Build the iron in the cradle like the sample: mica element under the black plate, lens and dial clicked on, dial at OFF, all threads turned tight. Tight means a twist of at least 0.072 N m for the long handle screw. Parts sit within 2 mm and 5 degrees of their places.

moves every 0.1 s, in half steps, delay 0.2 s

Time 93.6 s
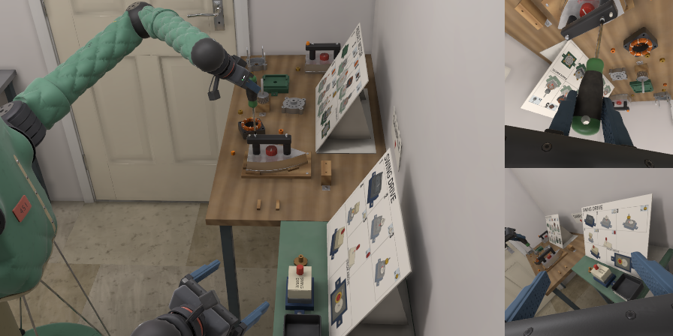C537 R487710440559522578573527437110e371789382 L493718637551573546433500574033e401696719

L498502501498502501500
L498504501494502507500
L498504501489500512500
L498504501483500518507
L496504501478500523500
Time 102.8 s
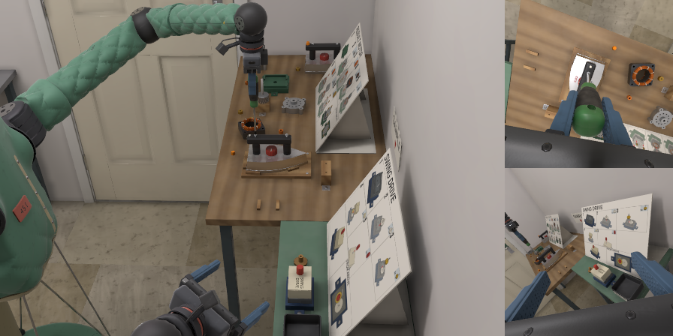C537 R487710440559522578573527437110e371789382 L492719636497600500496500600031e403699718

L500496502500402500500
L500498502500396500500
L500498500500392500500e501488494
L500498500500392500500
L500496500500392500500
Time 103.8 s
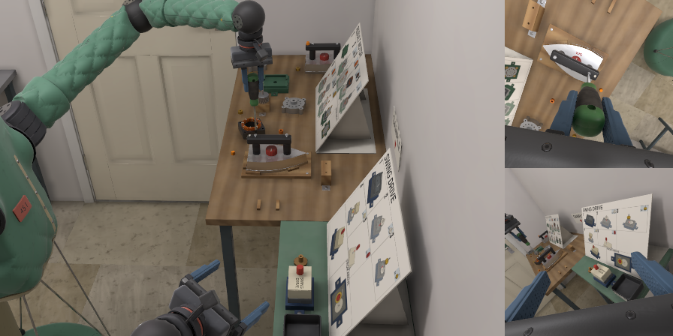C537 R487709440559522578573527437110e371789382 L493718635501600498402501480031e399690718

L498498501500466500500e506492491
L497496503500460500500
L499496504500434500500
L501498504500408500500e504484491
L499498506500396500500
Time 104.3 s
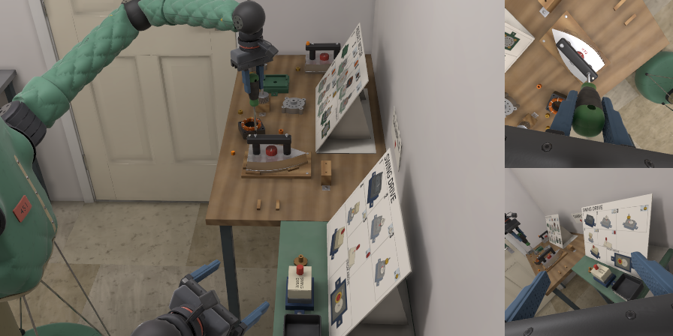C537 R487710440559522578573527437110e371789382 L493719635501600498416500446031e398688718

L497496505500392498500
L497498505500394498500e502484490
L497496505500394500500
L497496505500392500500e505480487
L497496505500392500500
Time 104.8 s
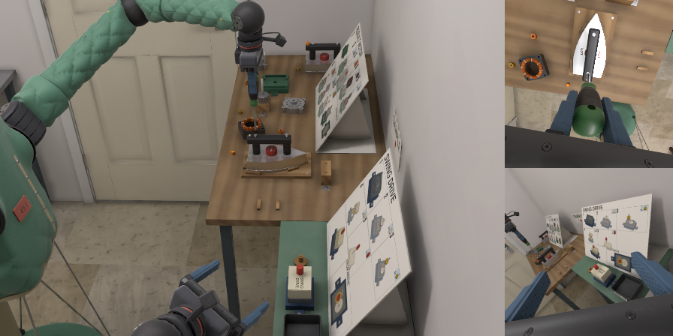C537 R487709440559522578573527437110e371789382 L493719636503600500494501400031e397684717

L495498503500394500500e503480488
L495498503500392500500
L493496502500394500500
L493496502500392500500e501476486
L495498503500412500500
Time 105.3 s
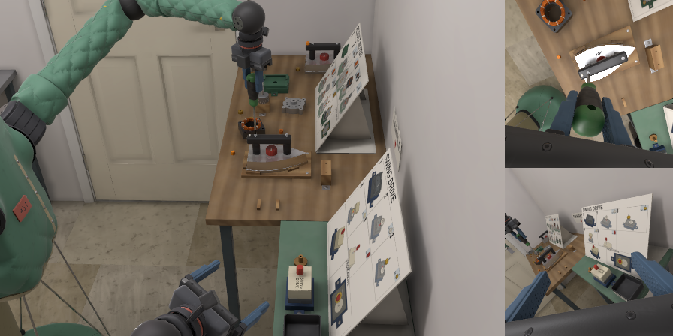C537 R487709440559522578573527437110e371789382 L493719637501600502576500435031e395678716

L495496503500454498500
L498498501
hold
hold
L497498503
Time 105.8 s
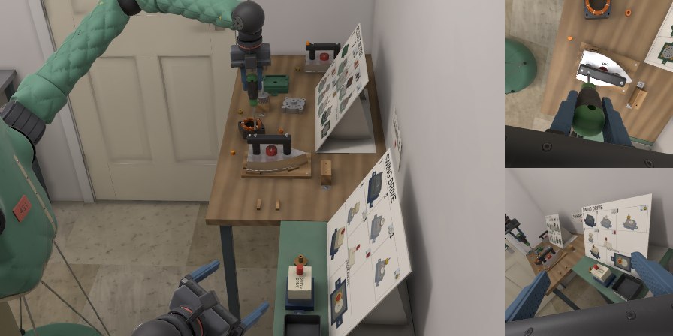C537 R487710440559522578573527437110e371789382 L492719637500600503600500500031e394674715

L497500505
L497506505
L497512503500506500500
L500508502500544500500
L501506502500586500500
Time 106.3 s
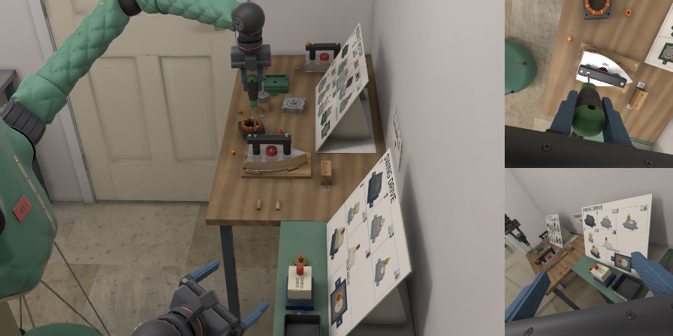C537 R487709440559522578573527437110e371789382 L492720637500600503600500500031e393675715

L503506503498606500500e518526500
L504506501498608500500
L502506499500610500500
L502506499500610498500e517524498
L502506499498610500500
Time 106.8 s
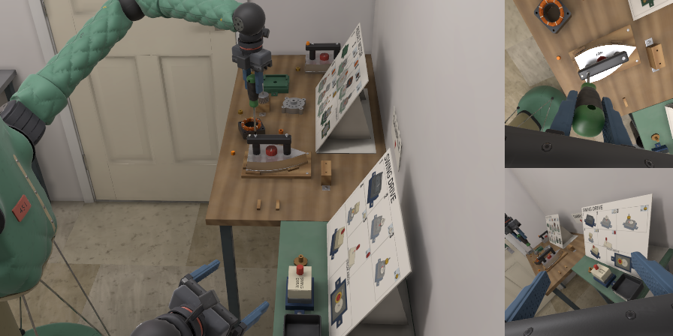C537 R487709440559522578573527437110e371789382 L493720637501600502575500434031e395679717

L500506498498608500500
L500506498499610498500e515524499
L499506498499610498500
L499506498499606498500
L499506498499608498500e515522498
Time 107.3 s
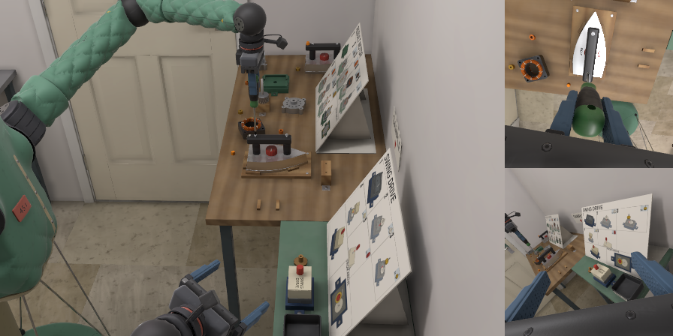C537 R487710440559522578573527437110e371789382 L494720636501600500472500404031e398685717

L499506498498608500500
L496506499499610498500
L496506499497610497500e510522500
L494506501497610497500
L494506501499598498500
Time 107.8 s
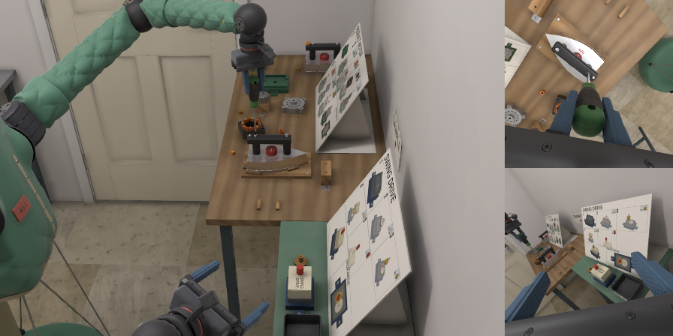C537 R487710440559522578573527437110e371789382 L493720635499600499404499474031e400690717

L496506501499574498500
L498506501498548500500e509510496
L500506502496538499500
L498506501497538497500
L498506501499538498500
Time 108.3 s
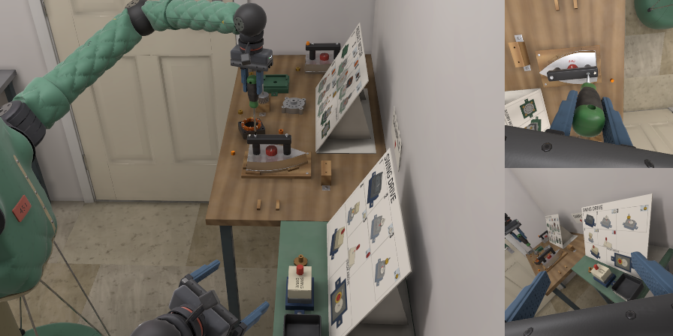C537 R487710440559522578573527437110e371789382 L492720635498600499409499542031e401693718

L498506501499542498500
L498506501499566498500e509510496
L495506503497592497500
L497506505496604499500
L497506505496604499500e511522499
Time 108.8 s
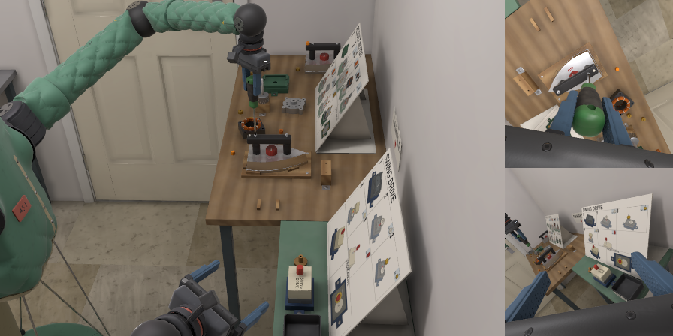C537 R487709440559522578573527437110e371789382 L492720635497600500441498581031e402694718

L497498503496572499500
L498490501499528498500
L499488498499470498500
L499490496499422498500e501486494
L500494498498398500500
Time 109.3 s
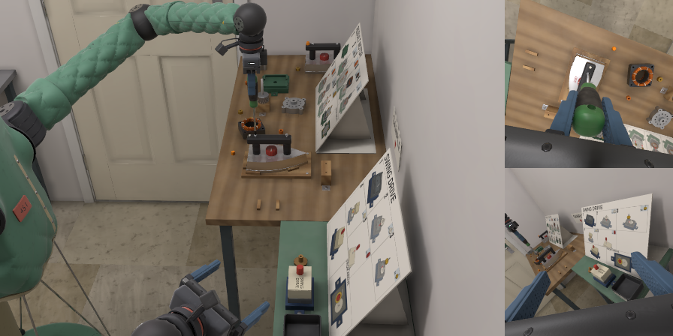C537 R487710440559522578573527437110e371789382 L492719636497600501495499600031e403697718

L500496500498394500500
L501498502500392500500e503490495
L501498502500392500500
L502496500500410500500
L500498502500438500500e504490493
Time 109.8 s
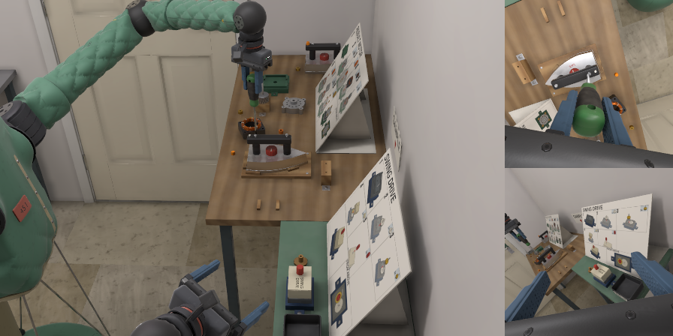C537 R487709440559522578573527437110e371789382 L492719635498600498415500553031e401694718

L500498502500458498500
L498496501500464498500
L499498504500464500500
L499498504500464500500
L500498502500454500500
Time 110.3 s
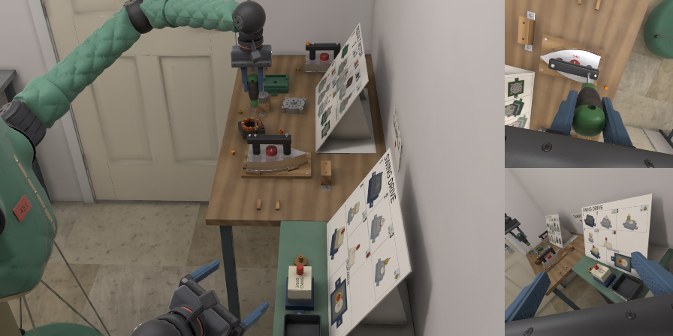C537 R487709440559522578573527437110e371789382 L493719635500600498400500503031e400691718

L500496502500426500500e504488493
L501496504498410500500
L499496504500430498500
L499498504500452500500
L499498504500464500500e506492491
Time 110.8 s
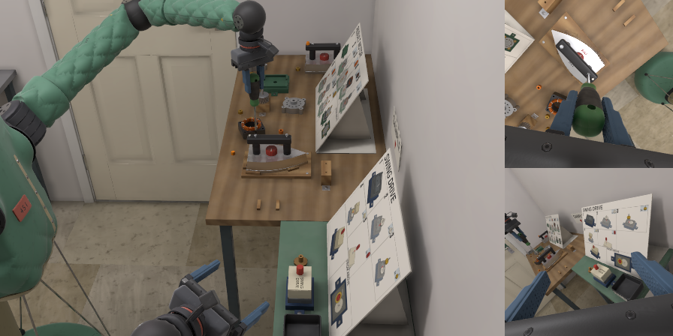C537 R487709440559522578573527437110e371789382 L494719635501600498417500445031e399688718

L499498504500464500500
L497496503500464500500
L497496503500458500500
L499498506500434498500e504490493
L499498506500408498500
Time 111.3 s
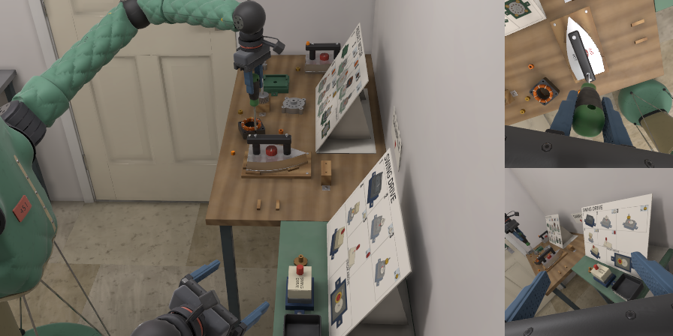C537 R487710440559522578573527437110e371789382 L494719635502600499439500421031e398686718

L497496505500396500500e503480488
L495496505500394500500
L495496505500392500500
L495498505500392500500e503480488
L495498505500392500500
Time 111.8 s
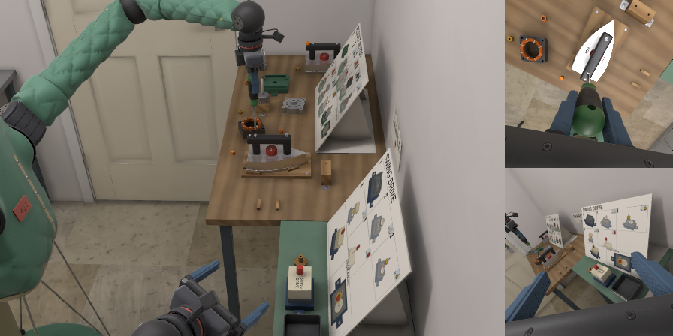C537 R487710440559522578573527437110e371789382 L494719636503600501527500404031e396682717

L495496503500394498500e503478486
L495498503500392500500
L493496502500394500500e506478485
L495498503500420500500
L496496501500462500500
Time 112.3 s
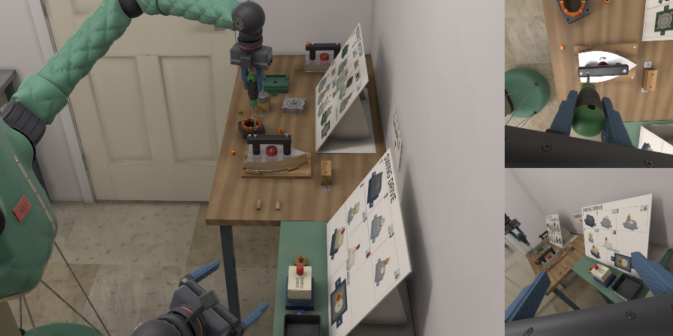C537 R487709440559522578573527437110e371789382 L493719637500600503597500474031e394676715

hold
hold
hold
L499498506
L498500508
L499506506
